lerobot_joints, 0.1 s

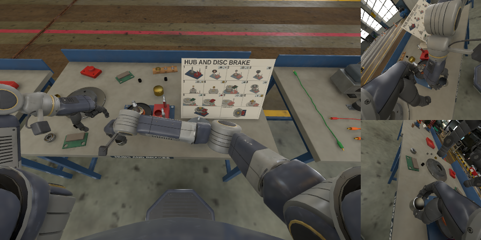R joints -22 53 -67 71 32 -62 25, 371 267 78, 1 0 -100, 48 88 1, 29, tips 16 24 124, 24 69 125, 7 67 125, -10 43 56, -22 42 51. L joints 86 50 -60 114 80 -97 -32, 380 311 209, 1 0 -100, -71 71 -1, 45, tips 15 -6 125, 15 -88 126, 6 -44 74, -10 -40 66, -21 -39 60. Torso joints 625. Base. Head 0 57. Camera 103 3 653, 54 0 -84, 0 -100 0
{"right_j1.pos": -22.1, "right_j2.pos": 53.0, "right_j3.pos": -66.5, "right_j4.pos": 71.4, "right_j5.pos": 32.3, "right_j6.pos": -61.8, "right_j7.pos": 24.6, "right_grip.pos": 31, "right_thumb_x.pos": 15.7, "right_thumb_y.pos": 23.8, "right_thumb_z.pos": 124.0, "right_index_x.pos": 23.9, "right_index_y.pos": 69.3, "right_index_z.pos": 125.3, "right_middle_x.pos": 6.6, "right_middle_y.pos": 67.0, "right_middle_z.pos": 125.1, "right_ring_x.pos": -10.0, "right_ring_y.pos": 43.2, "right_ring_z.pos": 55.6, "right_little_x.pos": -21.9, "right_little_y.pos": 41.8, "right_little_z.pos": 50.7, "left_j1.pos": 86.5, "left_j2.pos": 49.9, "left_j3.pos": -59.9, "left_j4.pos": 113.5, "left_j5.pos": 79.9, "left_j6.pos": -96.8, "left_j7.pos": -31.6, "left_grip.pos": 47, "left_thumb_x.pos": 15.1, "left_thumb_y.pos": -6.0, "left_thumb_z.pos": 124.6, "left_index_x.pos": 15.1, "left_index_y.pos": -87.8, "left_index_z.pos": 125.6, "left_middle_x.pos": 6.3, "left_middle_y.pos": -43.8, "left_middle_z.pos": 74.1, "left_ring_x.pos": -9.8, "left_ring_y.pos": -40.0, "left_ring_z.pos": 65.9, "left_little_x.pos": -21.4, "left_little_y.pos": -39.5, "left_little_z.pos": 59.6, "t1.pos": 625.5, "forward.pos": 0.0, "left.pos": 0.0, "turn_left.pos": 0.0, "pan.pos": 0.1, "tilt.pos": 57.3}

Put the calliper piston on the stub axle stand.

{"right_j1.pos": -11.1, "right_j2.pos": 52.3, "right_j3.pos": -66.4, "right_j4.pos": 81.7, "right_j5.pos": 37.9, "right_j6.pos": -67.7, "right_j7.pos": 16.4, "right_grip.pos": 15, "right_thumb_x.pos": 19.1, "right_thumb_y.pos": 56.9, "right_thumb_z.pos": 111.6, "right_index_x.pos": 21.4, "right_index_y.pos": 50.3, "right_index_z.pos": 119.3, "right_middle_x.pos": 5.7, "right_middle_y.pos": 50.0, "right_middle_z.pos": 118.1, "right_ring_x.pos": -10.1, "right_ring_y.pos": 43.5, "right_ring_z.pos": 55.5, "right_little_x.pos": -21.5, "right_little_y.pos": 41.8, "right_little_z.pos": 50.6, "left_j1.pos": 86.6, "left_j2.pos": 49.8, "left_j3.pos": -60.0, "left_j4.pos": 113.4, "left_j5.pos": 79.7, "left_j6.pos": -96.7, "left_j7.pos": -31.9, "left_grip.pos": 47, "left_thumb_x.pos": 15.6, "left_thumb_y.pos": -5.6, "left_thumb_z.pos": 124.9, "left_index_x.pos": 15.0, "left_index_y.pos": -87.6, "left_index_z.pos": 125.6, "left_middle_x.pos": 6.3, "left_middle_y.pos": -43.8, "left_middle_z.pos": 74.2, "left_ring_x.pos": -9.9, "left_ring_y.pos": -40.1, "left_ring_z.pos": 65.4, "left_little_x.pos": -20.8, "left_little_y.pos": -39.6, "left_little_z.pos": 59.0, "t1.pos": 626.6, "forward.pos": -0.1, "left.pos": 0.0, "turn_left.pos": 0.0, "pan.pos": 0.1, "tilt.pos": 57.2}
